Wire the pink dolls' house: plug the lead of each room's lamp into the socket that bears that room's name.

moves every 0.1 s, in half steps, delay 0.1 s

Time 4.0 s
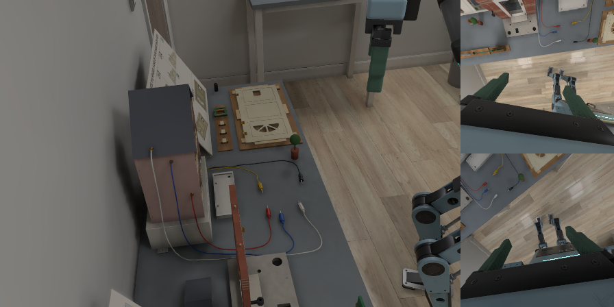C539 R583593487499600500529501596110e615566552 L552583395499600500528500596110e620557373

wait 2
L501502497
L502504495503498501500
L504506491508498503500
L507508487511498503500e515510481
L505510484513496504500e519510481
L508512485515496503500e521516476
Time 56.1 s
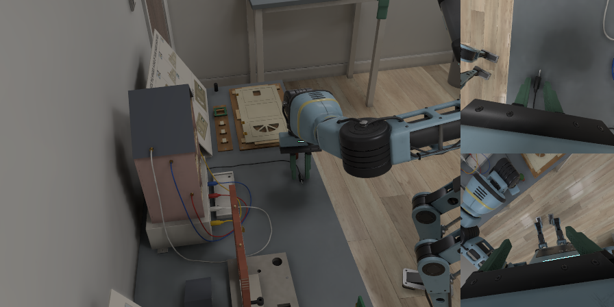C539 R583593487499600500529501596110e615565552 L536701464499595470400500501026e559633409

L500502500502500499474
hold
hold
hold
hold
hold
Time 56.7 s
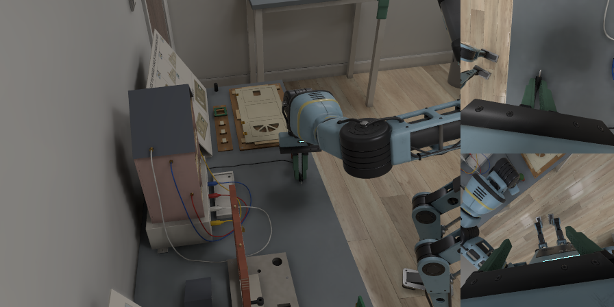C539 R583593487499600500529501596110e615565552 L536701464500596471400500501010e559633408

L499482498e497484499
L495464498500502500500
L481448498500514500500
L470444498500526500500
L461454495498534501500
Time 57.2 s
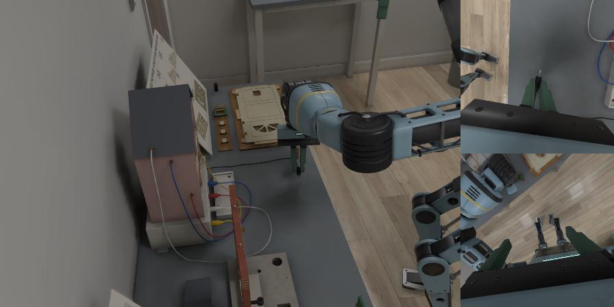C539 R583593487499600500529501596110e615566552 L533693464498596471400500509010e558629408

L457470495498536501500
L455480496500536500500
L452486498500538500500
L449492497500538500500e500486500
L449496497500538500500
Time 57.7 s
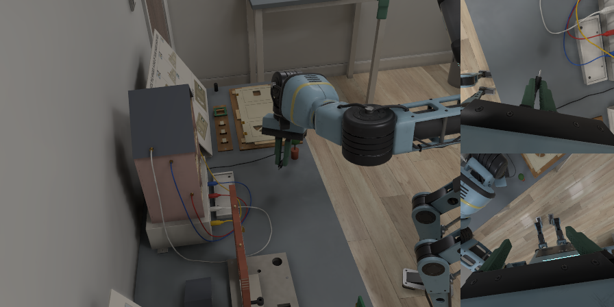C539 R583593487499600500529501596110e615566552 L521686463488596473409501542010e558624407

L450496499501538502500
L451498500501536502500
L449500501500536500500
L450502503500538500500
L452502507500538500500
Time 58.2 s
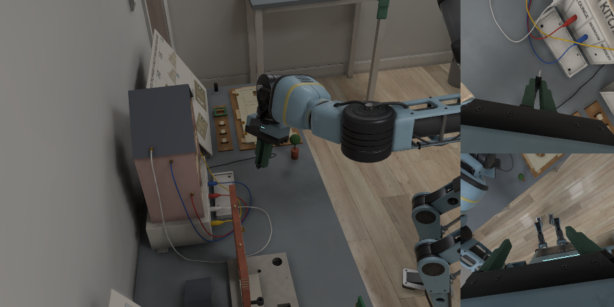C539 R583593487499600500529501596110e615566552 L506685462479596480432501574010e558623409

L450504508501538502500
L451506509501538502500e498500514
L451506509500536500500e498500519
L452508511500536500500e499506521
L454512510500538500500e499512521
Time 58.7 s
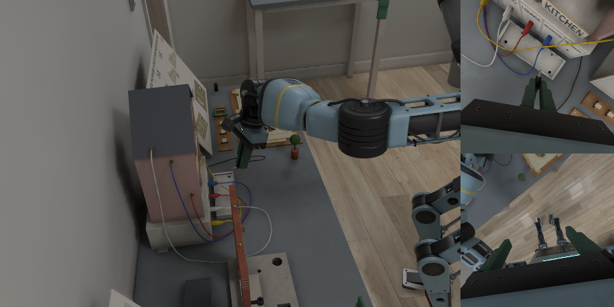C539 R583593487499600500529501596110e615566552 L493687464474596488459501591010e557623413

L454512510501538502500e498512523
L454516508501536502500
L459518508501528502500
L467522506500520500500
L482518505
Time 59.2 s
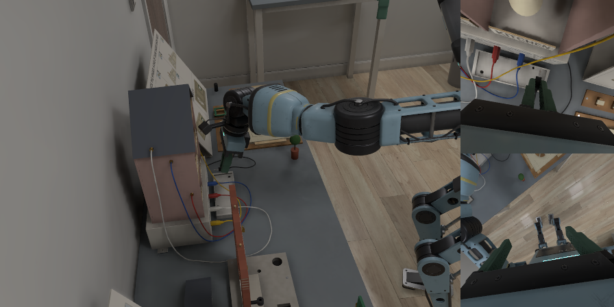C539 R583593487499600500529501596110e615565552 L482691467471596497488500599010e557628420

L494510501
hold
hold
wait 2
L496500502500502500500
L492500502
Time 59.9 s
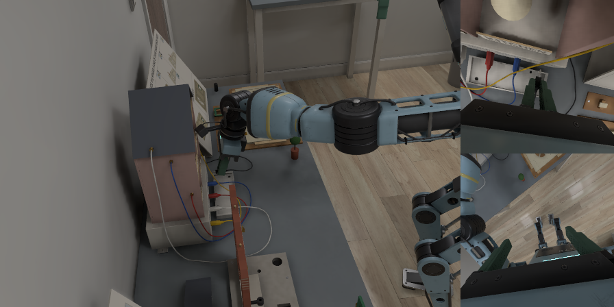C539 R583593487499600500529501596110e615566552 L480693467471596497491500600010e557629423

L492502502
L492502502
L491500500
L488500499
L488500499
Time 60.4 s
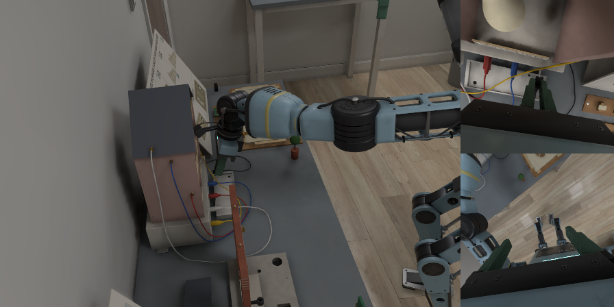C539 R583593487499600500529501596110e615566552 L478693467471596497492500600010e557630426

L488500499
L487500500
L484500499
L484500499
L484500499
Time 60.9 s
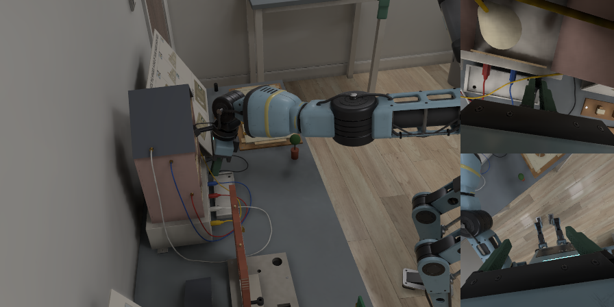C539 R583593487499600500529501596110e615566552 L475693467472596497491500600010e558631433

L481500498
L479500499
L484500499
L497500499
hold
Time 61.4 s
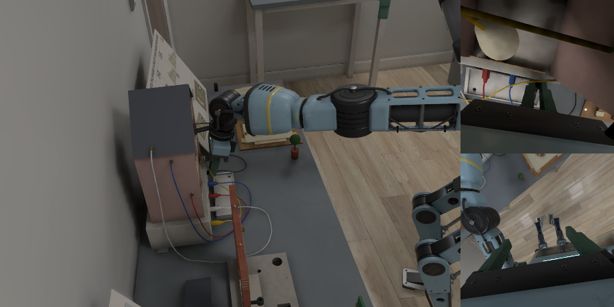C539 R584593487499600500529501596110e615566552 L474693467473596497491501600010e560632441

hold
L498500501500500500500
hold
hold
L500500500501500502500
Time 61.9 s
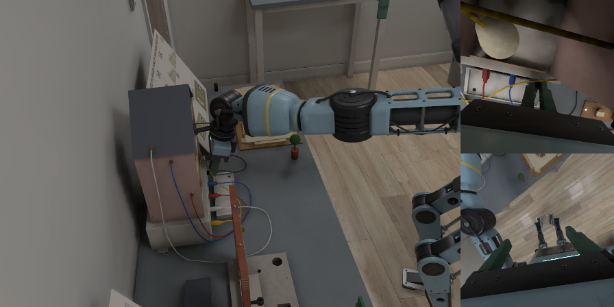C539 R583593487499600500529501596110e615566552 L474693467472596497491501600010e559631436

L503500501
L504500500
hold
hold
hold
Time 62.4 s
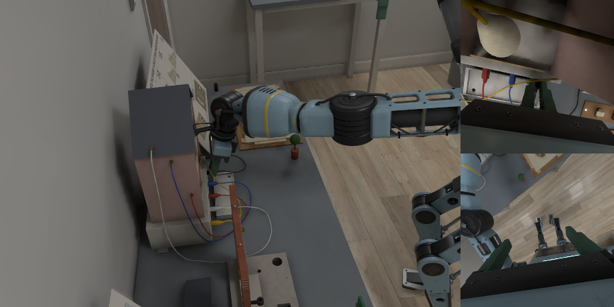C539 R583593487499600500529501596110e615566552 L474693467471596497492500600010e558631433

L500498500500500500500
hold
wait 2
L500500500
hold
hold
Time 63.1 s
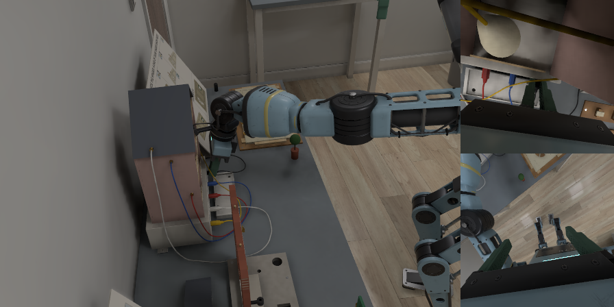C539 R583593487499600500529501596110e615566552 L474693467471596497492500600010e558631434

hold
L500500500500500500515
hold
hold
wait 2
L504490500
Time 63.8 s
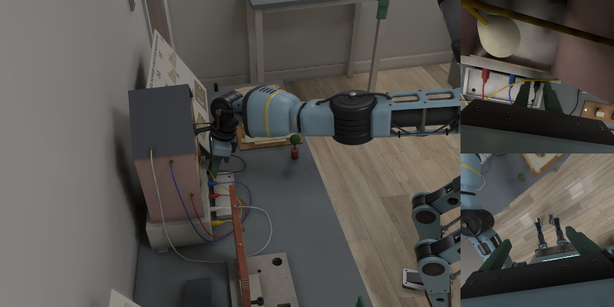C539 R583593487499600500529501596110e615566552 L474693467471596497492500600025e558631434

L513474500500500500507
L528452502
L542430503500500500517
L558422504
L570426505499500498512
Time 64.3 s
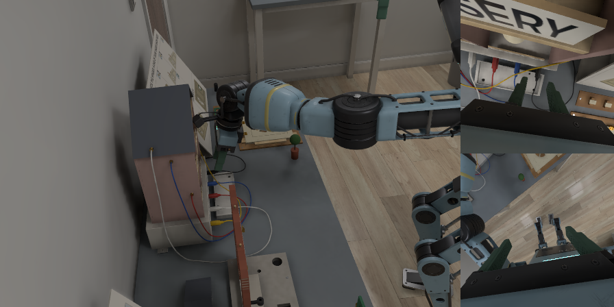C539 R583593487499600500529501596110e615566552 L480684467470595497492500600045e557626422

L577436506e507460440
L578444507501500497503e509460448
L565460505
L544476502
L523490502
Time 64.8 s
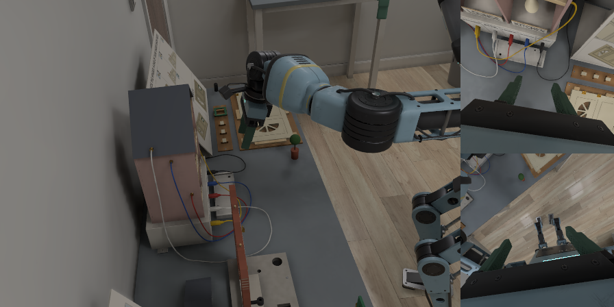C539 R583593487499600500529501596110e615565552 L499667469471596497492500600060e558616407

hold
hold
hold
L501500502
hold
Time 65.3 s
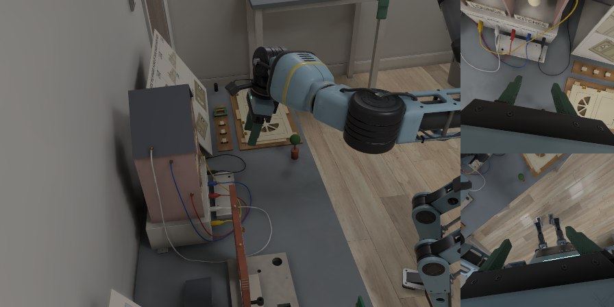C539 R583593487499600500529501596110e615565552 L502666469471596497491500600060e559615406

hold
hold
hold
hold
hold
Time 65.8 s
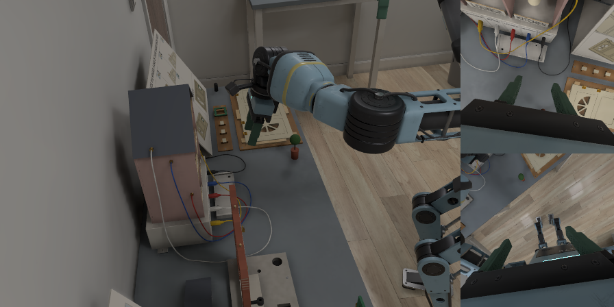C539 R583593487499600500529501596110e615565552 L502666469472596497492500600060e559615406

done
